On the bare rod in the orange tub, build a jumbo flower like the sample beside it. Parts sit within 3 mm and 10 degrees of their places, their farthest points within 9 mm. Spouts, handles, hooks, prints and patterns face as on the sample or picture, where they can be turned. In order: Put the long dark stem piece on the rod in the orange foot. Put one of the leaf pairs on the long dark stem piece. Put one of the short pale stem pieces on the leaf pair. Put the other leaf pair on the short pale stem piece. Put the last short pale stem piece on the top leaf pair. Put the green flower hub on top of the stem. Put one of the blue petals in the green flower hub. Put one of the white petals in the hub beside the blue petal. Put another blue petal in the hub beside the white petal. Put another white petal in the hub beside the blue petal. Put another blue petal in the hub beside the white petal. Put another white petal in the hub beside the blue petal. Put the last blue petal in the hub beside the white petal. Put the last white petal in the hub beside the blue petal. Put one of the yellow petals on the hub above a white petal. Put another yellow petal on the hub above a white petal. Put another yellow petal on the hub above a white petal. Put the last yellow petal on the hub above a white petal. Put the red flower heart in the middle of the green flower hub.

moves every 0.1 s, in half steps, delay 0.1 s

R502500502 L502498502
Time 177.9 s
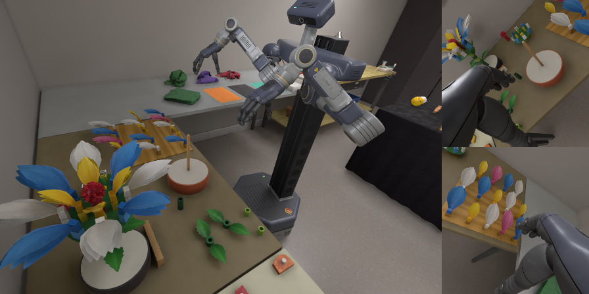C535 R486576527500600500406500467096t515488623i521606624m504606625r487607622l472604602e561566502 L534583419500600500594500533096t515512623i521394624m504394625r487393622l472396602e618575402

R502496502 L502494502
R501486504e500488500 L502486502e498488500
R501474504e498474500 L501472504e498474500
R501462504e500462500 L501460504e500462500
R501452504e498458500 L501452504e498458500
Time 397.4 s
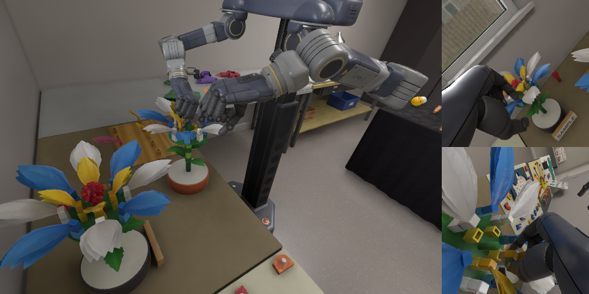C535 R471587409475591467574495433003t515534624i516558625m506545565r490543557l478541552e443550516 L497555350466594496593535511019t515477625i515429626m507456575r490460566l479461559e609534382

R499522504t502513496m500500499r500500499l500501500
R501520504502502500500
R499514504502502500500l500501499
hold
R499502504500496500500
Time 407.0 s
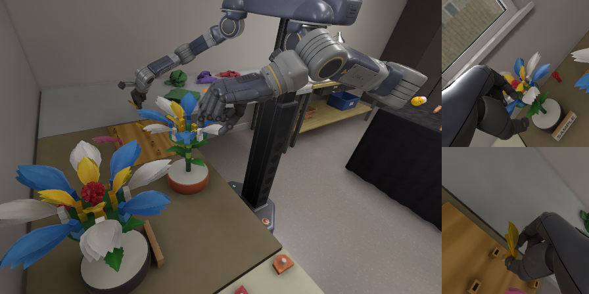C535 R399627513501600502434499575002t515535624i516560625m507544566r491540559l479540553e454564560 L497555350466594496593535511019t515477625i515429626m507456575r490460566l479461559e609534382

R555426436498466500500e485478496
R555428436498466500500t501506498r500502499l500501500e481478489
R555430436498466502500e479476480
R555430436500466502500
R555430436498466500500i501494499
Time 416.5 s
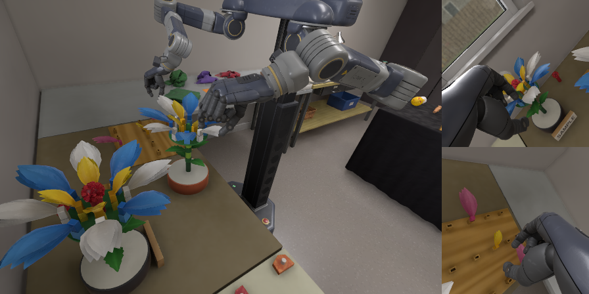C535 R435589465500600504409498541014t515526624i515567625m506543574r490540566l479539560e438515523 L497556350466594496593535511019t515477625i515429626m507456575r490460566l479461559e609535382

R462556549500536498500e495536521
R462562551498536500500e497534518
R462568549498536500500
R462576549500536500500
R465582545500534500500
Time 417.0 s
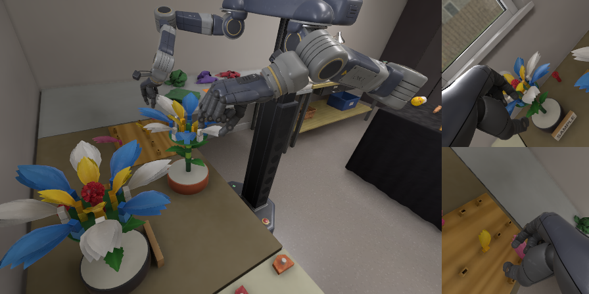C535 R424606478502600503429499570014t515526624i515567625m506543574r490540566l479539560e437526529 L497556350466594496593535511019t515477625i515429626m507456575r490460566l479461559e609535382

R472592538498528500500
R479594529498520500500
R489580519500512500500
R497558508
R502530502
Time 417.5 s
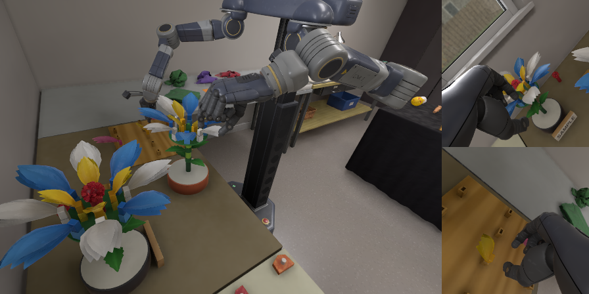C535 R417630487504600502447500585014t515526624i515567625m506543574r490540566l479539560e439542530 L497555350466594496593535511019t515477625i515429626m507456575r490460566l479461559e609534382

R502508502
hold
hold
R498524500
R494546497t500503500i500497500e509524479
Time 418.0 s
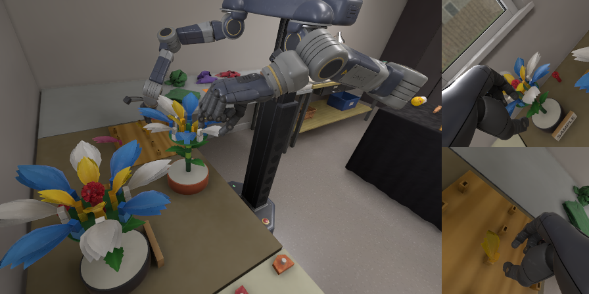C535 R417635487503600502447500585014t515526624i515567625m506543574r490540566l479539560e440545530 L497555350466594496593535511019t515477625i515429626m507456575r490460566l479461559e609534382

R492552497t500504500i500496500e512526476
R490544496i500496500e513524482
R496526499498498502500t500503500i500496500e506516485
Rt500503500i500496500e501504494
Rt500503500i500495500
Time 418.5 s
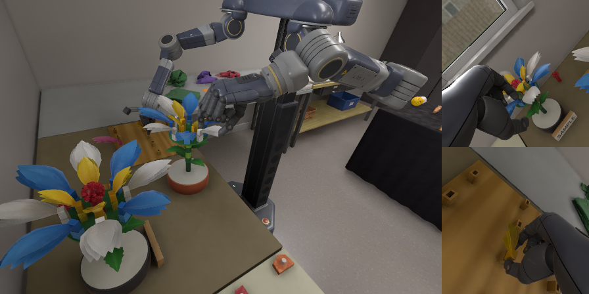C535 R415646486503600502447500585007t515531624i516562625m506543574r490540566l479539560e442551525 L497556350466594496593535511019t515477625i515429626m507456575r490460566l479461559e609534382

R500498502500500500500t500503500i500495500
Rt500499500i500499500
Rt501504499i501495498m500500499r500500499l500500499
R502494502t501509497i501491496m500500497r500500497l500500497
R502478502t501510497l501500497
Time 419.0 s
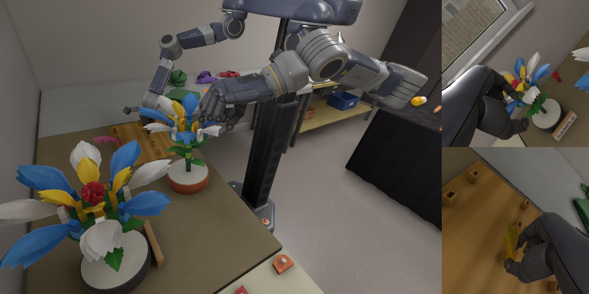C535 R415646486503600502446500584004t515532624i516559625m506543574r490540566l479539559e442551525 L497555350466594496593535511019t515477625i515429626m507456575r490460566l479461559e609534382

R502456502i501493498m500500497r500500497
R500440502500498500500t500507498m500500497r500500497l501501497
R500428502500496500500i501494498m500500497r500500497
R502410502500494500500i501494498m500500497r500500497l500500498e484446524
R502396502500490500500m500500497r500500497l500500498e484432526
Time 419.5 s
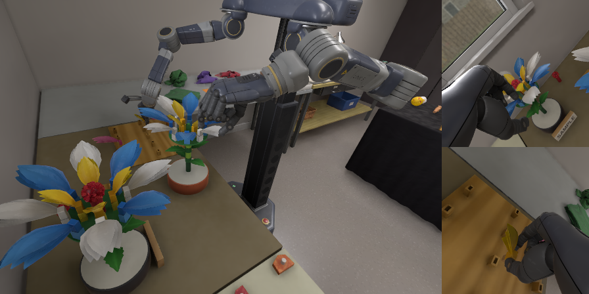C535 R415630486502600502445500583003t515533624i516558625m506544569r490540561l479540555e439544529 L497555350466594496593535511019t515477625i515429626m507456575r490460566l479461559e609534382

R500390502500488500500t501506499m500500497e487430528
R502388502500490500500m500500497r500501498e492434525
R502388500500488500500i501495499l500501499e495432519
R503390496500484500500m500501498e499432516
R506392485500478500500r499501499e502438511
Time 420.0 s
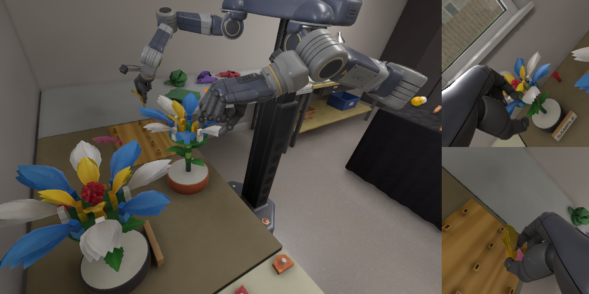C535 R415600485502600502435500576003t515533624i516559625m506544565r491541558l479540552e437525536 L497556350466594496593535511019t515477625i515429626m507456575r490460566l479461559e609535382

R510396475498472500500t501506498i501493498e505440505
R515410466498466500500e506448499
R519426458500462500500e506460489
R519442454500462500500e504470486
R520454452498462500500e504476486
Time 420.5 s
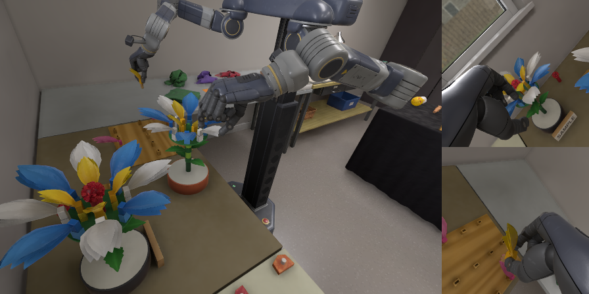C535 R419574475501600502414500550003t515533624i516558625m506545564r490541557l479541552e438508537 L497555350466594496593535511019t515477625i515429626m507456575r490460566l479461559e609534382

R518464452498462502500e504480486
R518472452498462502500e504484485
R519480454498464500500
R519486458498468500500
R519488458498468500500
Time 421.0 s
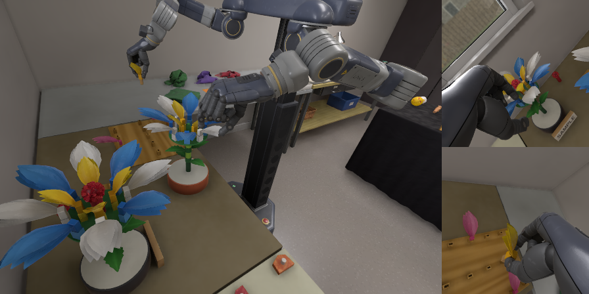C535 R423567462500600501402500521003t515533624i516558625m506545564r490541557l479541552e439505534 L497555350466594496593535511019t515477625i515429626m507456575r490460566l479461559e609534382

R521488459498466500500
R523486457498464500500e502494490
R525486455498462500500e502494490
R529486458498462500500e502496490
R531486460498462500500
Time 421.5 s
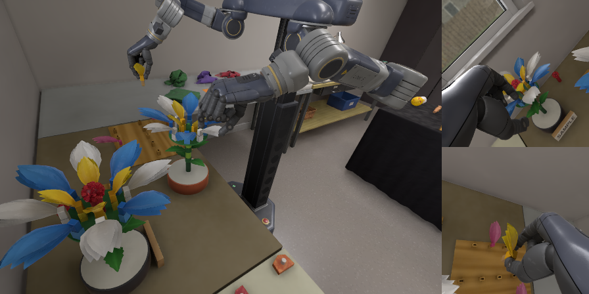C535 R429564449500600500401500487003t515534624i516558625m506545564r490541557l479541552e439504530 L497555350466594496593535511019t515477625i515429626m507456575r490460566l479461559e609534382

R532484463496462499500
R534486465496462499500
R538486467498460500500
R539486470498460500500e501500494
R541486472498462500500
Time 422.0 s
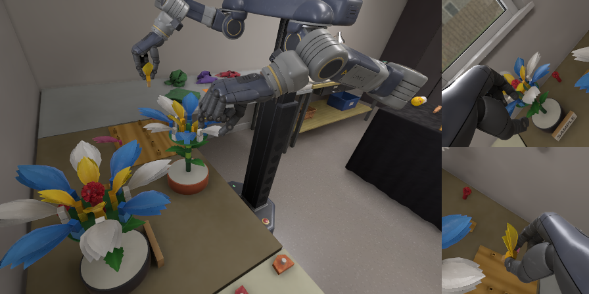C535 R439560438501600499413500451003t515534624i516558625m506545564r490541557l479541552e439505529 L497555350466594496593535511019t515477625i515429626m507456575r490460566l479461559e609534382

R543484474498462500500
R546486475498462498500
R548486477498462498500
R548486479498462498500e499506492
R547488483498464498500e499504492
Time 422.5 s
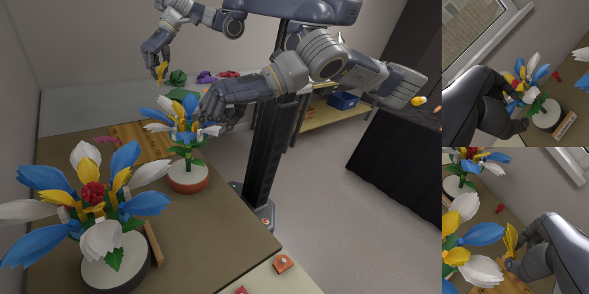C535 R451556430502600499436500423003t515534624i516558625m506545564r490541557l479541552e439506527 L497555350466594496593535511019t515477625i515429626m507456575r490460566l479461559e609534382

R545488487498468500500
R542490490498470500500
R544492489498466498500
R547494487498462498500
R544500489498462498500e498520488
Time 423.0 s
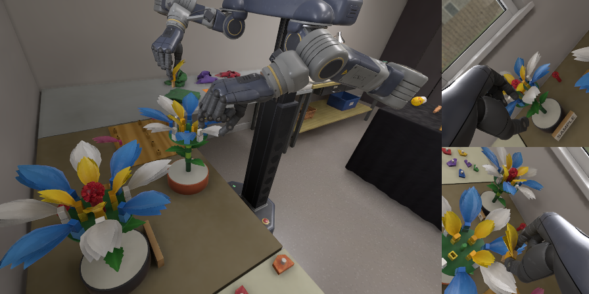C535 R463554426504600499465500406003t515534624i516558625m506545564r490541557l479541552e439508524 L497555350466594496593535511019t515477625i515429626m507456575r490460566l479461559e609534382

R540504490500462498500e501516484
R536510490500462498500
R534514491498462498500
R530516493498462500500
R527520494500462500500
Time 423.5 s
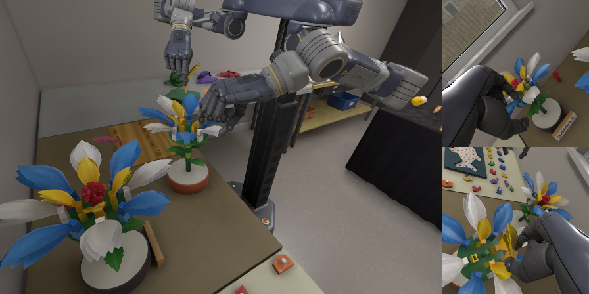C535 R474556422506600500501500400003t515534624i516558625m506545564r490541557l479541552e438515520 L497555350466594496593535511019t515477625i515429626m507456575r490460566l479461559e609534382

R525526496500462498500
R523530498500462498500e503540480
R519534497498462498500e505538481
R514538498498460498500e505538481
R512544500500460500500
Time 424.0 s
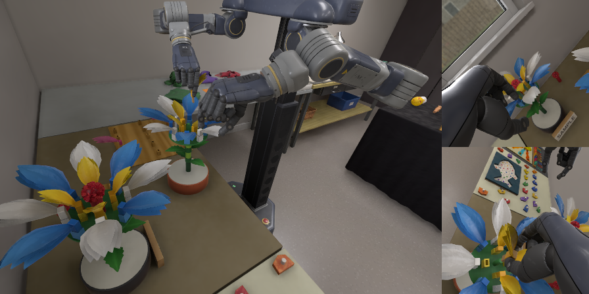C535 R480565420507600502536500407003t515534624i516558625m506545564r490541557l479541552e439525515 L497555350466594496593535511019t515477625i515429626m507456575r490460566l479461559e609534382

R510546500500462500500
R508546501500462500500t502506499r500501500
R506550503500462500500
R504544503500468500500
R501534504500476500500e511516483
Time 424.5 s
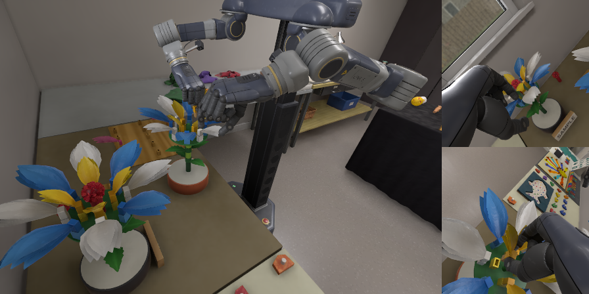C535 R482578419506600505567500426003t516533624i516558625m506545564r490542557l479541552e441536509 L497555350466594496593535511019t515477625i515429626m507456575r490460566l479461559e609535382

R499518504500488500500
hold
R501500504500500500500
hold
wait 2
R500504502497496504500
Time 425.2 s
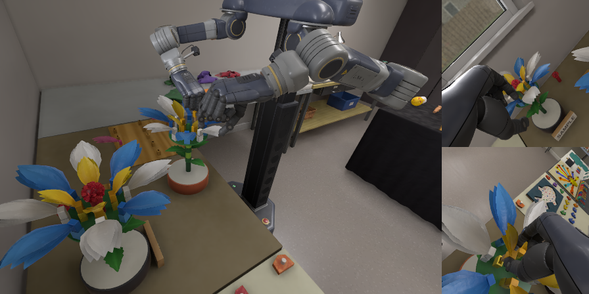C535 R482582419506600506573500432003t516533624i516558625m506545564r490542557l479541552e443539507 L497555350466594496593535511019t515477625i515429626m507456575r490460566l479461559e609534382

R500510502497494506500
R502512502497494504500
R502512502497496504500
R501512504497498504500
R501512506495498503500
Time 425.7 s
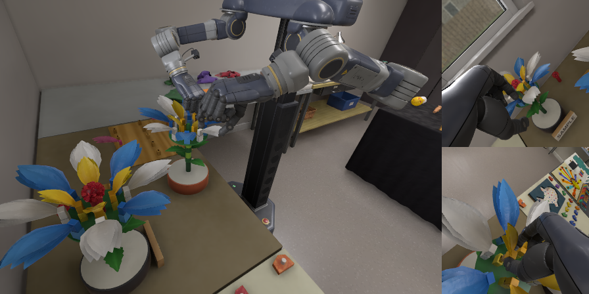C535 R481584419502600504576501435003t516533624i516558625m506545564r490542557l479541552e443540507 L497555350466594496593535511019t515477625i515429626m507456575r490460566l479461559e609534382

R502512511493498503500
R504512511493498505500
hold
R501504504
Rt500507498
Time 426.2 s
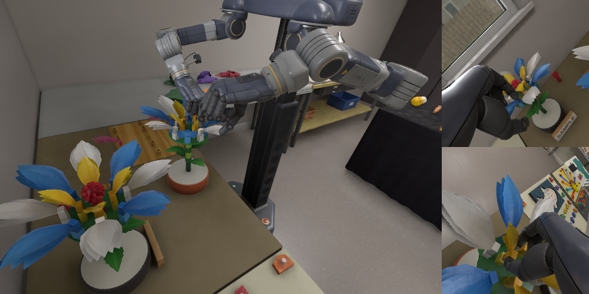C535 R482587420498600500577501436003t516533624i516558625m506545564r490542557l479541552e443542510 L497555350466594496593535511019t515477625i515429626m507456575r490460566l479461559e609534382

hold
R499504504t500508498i501492498m500500501
R499510504500498500500t501513496i502488496
R499516504i502487495m500500499r500501499l500501499
R498520502500498502500t501514496i502486495
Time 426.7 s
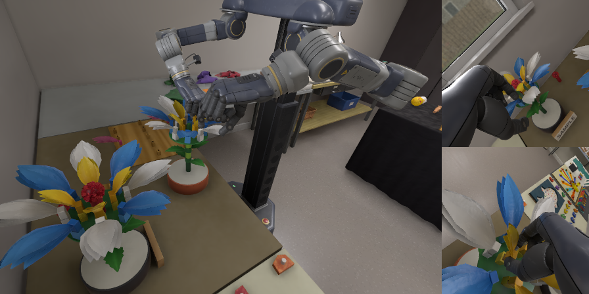C535 R482588420499600500577501436002t516534624i516558625m506545564r490542557l479541552e443542510 L497555350466594496593535511019t515477625i515429626m507456575r490460566l479461559e609534382

R498520502500496502500
R499514504
R499508504500500500500
R500504502502504500500
R500500500502506500500t500510497i501490497r500500499
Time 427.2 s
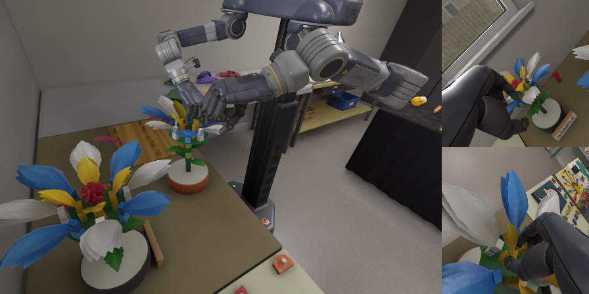C535 R482591420498600499578501438001t516535624i516558625m506545563r490543557l478542551e443544509 L497555350466594496593535511019t515477625i515429626m507456575r490460566l479461559e609534382

R500500500500504500500t500503499i500496499
R500500502t500499500i500501500r500500501
Rt500498500i500502500r500500501
Rt500497500i500503500
Rt500497500i500503500
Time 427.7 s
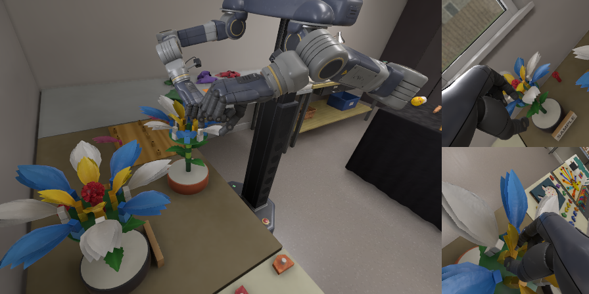C535 R482590420498600500577501436004t516533624i516560626m506545563r490543557l478542551e443544510 L497555350466594496593535511019t515477625i515429626m507456575r490460566l479461559e609534382

hold
Ri500502500m500500502r500500501l500499501
Ri500502500m500499505r500500503l500500503
Rt499499500i499502500m500499504r500498506l500498505
R502494502m500499507r500499504l500499503
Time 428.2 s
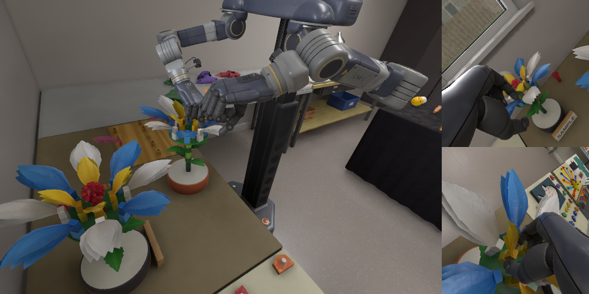C535 R482591420498600500576501436009t516530624i516564626m507544566r490543559l478541553e443544510 L497555350466594496593535511019t515477625i515429626m507456575r490460566l479461559e609534382

R496478497r500500503l501498504e499484492
R493464493m500500505r500500502e498474488
R495472495l501499503
R498488500m500500502r500500502
Rr500499502
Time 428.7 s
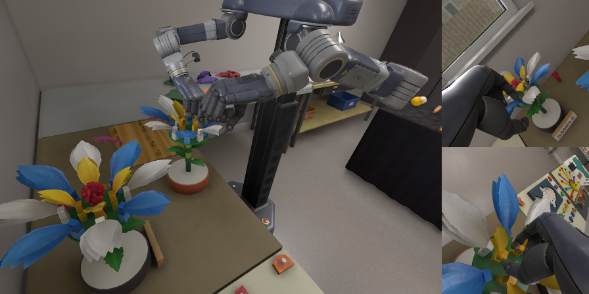C535 R481585418498600500577501436009t515529624i515565626m507543573r490541564l479539558e443540508 L497556350466594496593535511019t515477625i515429626m507456575r490460566l479461559e609534382

Rl500500501
hold
hold
hold
R499500504
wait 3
R501492504
R502484502t500497500i500503500
R500470502500504502500
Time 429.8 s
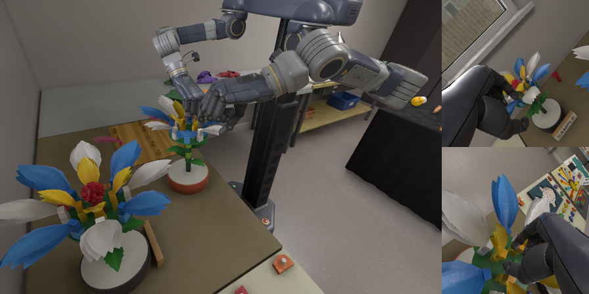C535 R480585418498600500577501436009t515529624i515565626m507543574r490540566l479539560e443540508 L497555350466594496593535511019t515477625i515429626m507456575r490460566l479461559e609534382

R500456502498508502500
R500432502498514502500e491458507
R500412502495520503500
R502416502495520503500
R503436505498516502500
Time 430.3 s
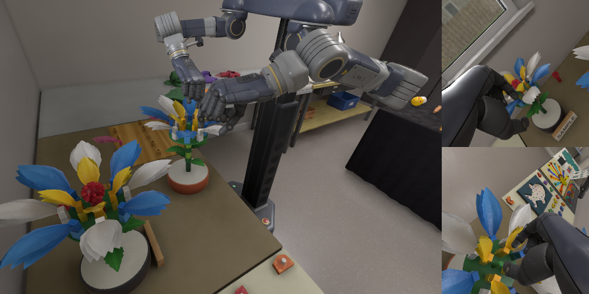C535 R480570418496600498569501428014t515526624i515567626m507543574r490540566l479539560e441531509 L497555350466594496593535511019t515477625i515429626m507456575r490460566l479461559e609534382

R501464504
hold
hold
hold
hold
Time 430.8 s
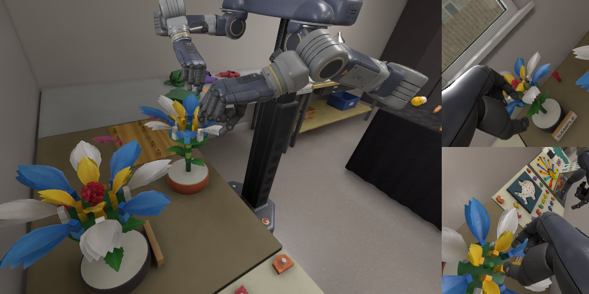C535 R480561418495600497564501423014t515526624i515567626m507543574r490540566l479539560e440526510 L497555350466594496593535511019t515477625i515429626m507456575r490460566l479461559e609534382

B506499504
B515498511
B526498520
B535497526
B543497531
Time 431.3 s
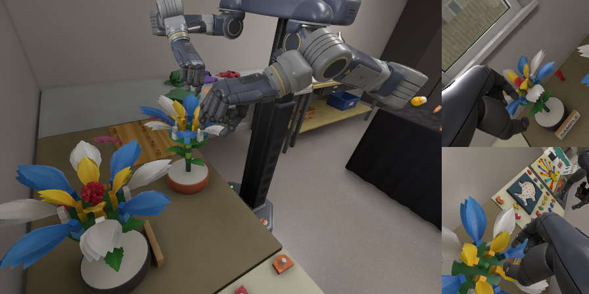C535 R477561412495600497567501426014t515526624i515567626m507543574r490540566l479539560e431526498 L497555344465594494593535515019t515477625i515429626m507456575r490460566l479461559e605534380

B548496535
B550496537
B549496537
B546497535
B542497531
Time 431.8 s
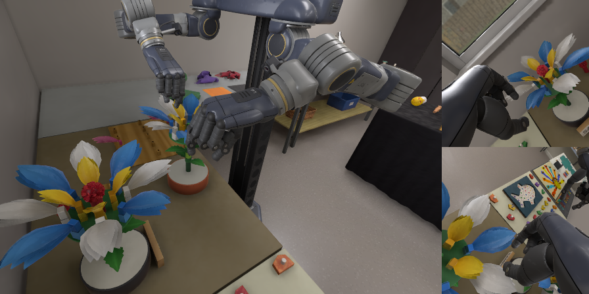C535 R466561390496600497576501435014t515526624i515567626m507543574r490540566l479539560e413526474 L495556325467594491590534526019t515477625i515429626m507456575r490460566l479461559e600534376

B535497526
B525498519
B515499511
hold
hold
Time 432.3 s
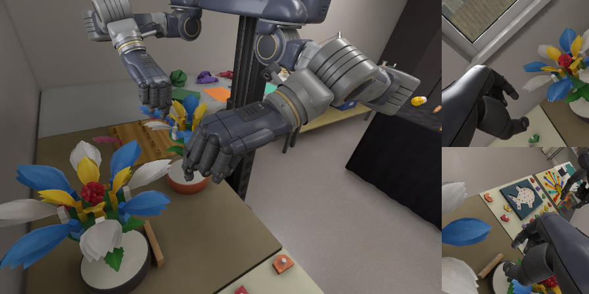C535 R462561374496600497581501442014t515526624i515567626m507543574r490540566l479539560e401526453 L495556312468594488588534534019t515477625i515429626m507456575r490460566l479461559e596534373

hold
hold
hold
R491484503500504500500t500498500i500501500
R486468512498508502500t500490500i500510500
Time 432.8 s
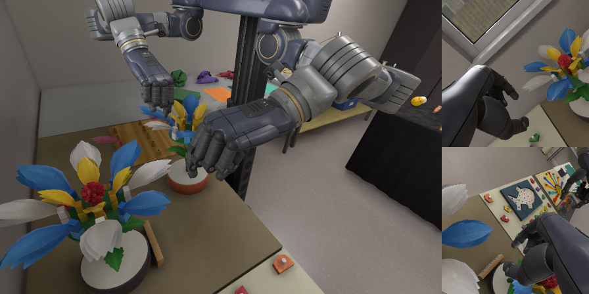C535 R462561375496600496581501442014t515526624i515567626m507543574r490540566l479539560e401526453 L496555313468594488587535534019t515477625i515429626m507456575r490460566l479461559e596534372

R471474530498510502500t500489500i500511500 L503496507
R454496545498512502500e469500556
R436520557496516501500e464514575
R426540561498516502500e464528589
R424550561498514502500e471538593
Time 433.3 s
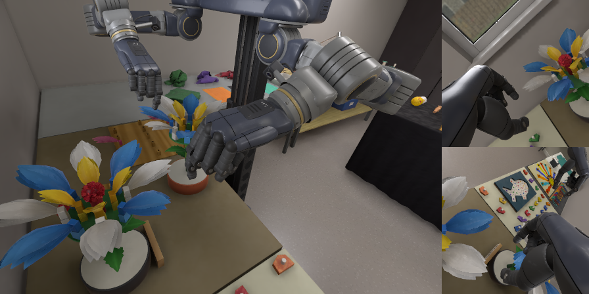C535 R452559383494600494574501433030t515516624i515578626m507543574r490540566l479539560e394525465 L496555313468594488587535534019t515477625i515429626m507456575r490460566l479461559e596534372

R426556559497514504500e479540594
R426558555497514504500e488538591
R425560551498514502500e497540585
R425566537498514502500
R424570522499516504500
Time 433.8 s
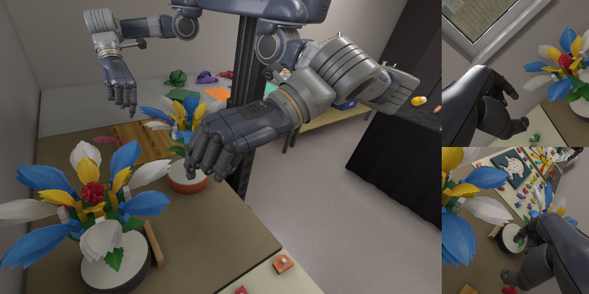C535 R431574398491599493564500423030t515515624i515578626m507543574r490540566l479539560e390536491 L496555313468594488587535534019t515477625i515429626m507456575r490460566l479461559e596535372

R423572500499518504500
R426574480497518504500e509532506
R436574459497516504500e507526481
R444568445497514504500
R450562433497514504500
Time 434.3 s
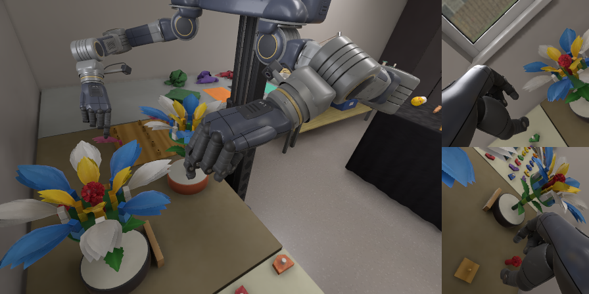C535 R410595396488599493552500414030t515515624i515578626m507543574r490540566l479539560e392546497 L496555313468594488588535534019t515477625i515429626m507456575r490460566l479461559e596534372

R455560424497514506500
R460558421497516506500e515514419
R462558419497518504500e521512418
R464560421497520506500e527516417
R465562426497524506500e533516418
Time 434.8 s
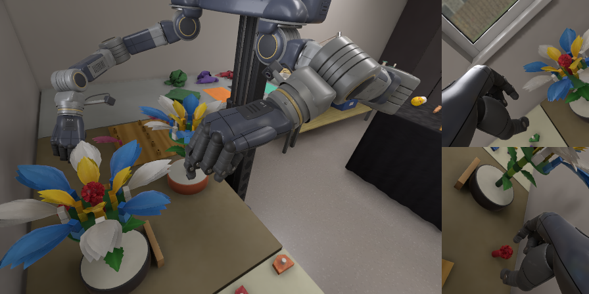C535 R397612375483598494538501408030t515515624i515578626m507543574r490540566l479539560e396552478 L496555313468594488587535534019t515477625i515429626m507456575r490460566l479461559e596534372

R470560434495530507500e536514427
R478556448494534509500
R489542470497530508500
R498524488497522506500
R502510498497512504500
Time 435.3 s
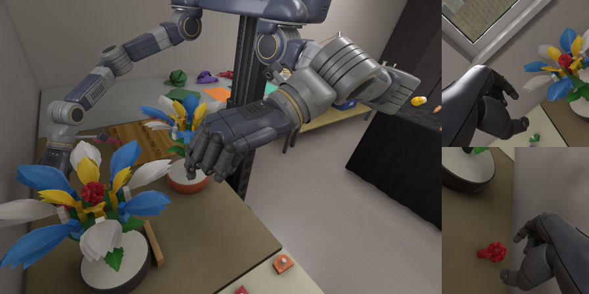C535 R389629359476597498511501401030t515515624i515579626m507543574r490540566l479539560e405556460 L496555312468594488587535534019t515477625i515429626m507456575r490460566l479461559e596534372

hold
hold
hold
hold
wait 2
R503496505
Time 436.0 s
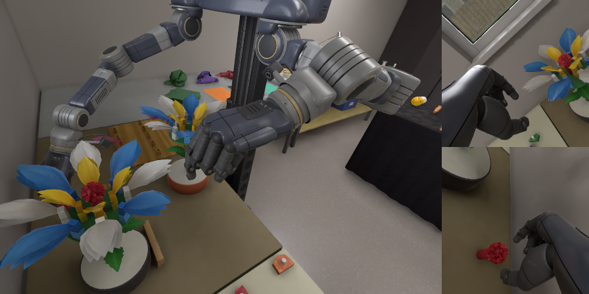C535 R389630359475597498508500400030t515515624i515579626m507543574r490540566l479539560e405556460 L496555313468594488587535534019t515477625i515429626m507456575r490460566l479461559e596534372

hold
hold
hold
R497522493
R496544487t500505500i500496500
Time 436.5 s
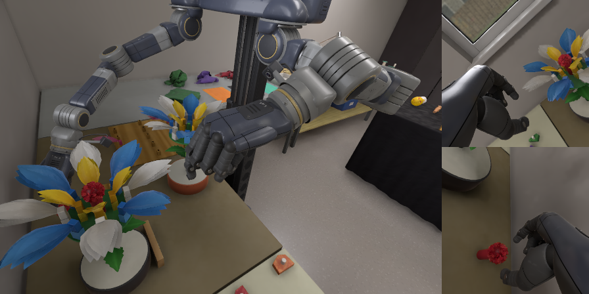C535 R390630359475597498508500400030t515515624i515579626m507543574r490540566l479539560e405556460 L496555313468594488587535534019t515477625i515429626m507456575r490460566l479461559e596534372

R500550490t500506500i500495500
R500544498i500495500
R500526502498500502500t500504500i500494500
Rt500503500i500494500
Rt501500500i500498500
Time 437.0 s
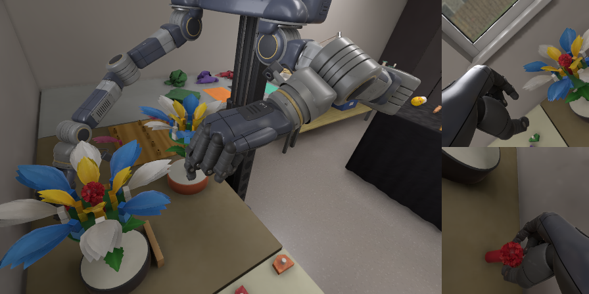C535 R389641356474597498508500400022t515521624i515572626m507543574r490540566l479539560e412561454 L496555312468594488587535534019t515477625i515429626m507456575r490460566l479461559e596534372

Rt500505499i500495498m500500499r500500499l500500499
Rt501510498i501491498m500500497r500500497l501500497
Rt500512498i501489498
R501494504i501490498m500500497r500500497l501501497
R501472504500496500500i501489498m500500497r500500497l501500497
